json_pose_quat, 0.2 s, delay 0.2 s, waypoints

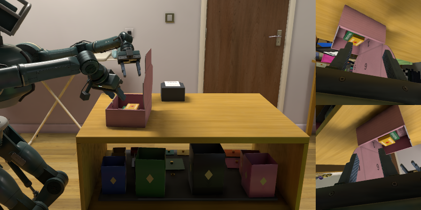R 569 -207 158, 32 64 -70, -90 44 0, 40. L 565 210 155, 24 -63 -74, 94 33 3, 61. Base. Camera 791 -1368 483, -6 95 -29, 100 6 0
{"right": {"position": [0.569, -0.207, 0.158], "rotation": [0.331, -0.487, 0.782, 0.205], "gripper": 0.040}, "left": {"position": [0.565, 0.210, 0.155], "rotation": [0.303, 0.546, 0.756, -0.197], "gripper": 0.061}, "base": [0.000, 0.000, 0.000]}

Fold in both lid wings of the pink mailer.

{"right": {"rotation": [0.328, -0.488, 0.783, 0.203]}, "left": {"position": [0.573, 0.219, 0.158], "rotation": [0.314, 0.507, 0.775, -0.208], "gripper": 0.055}}
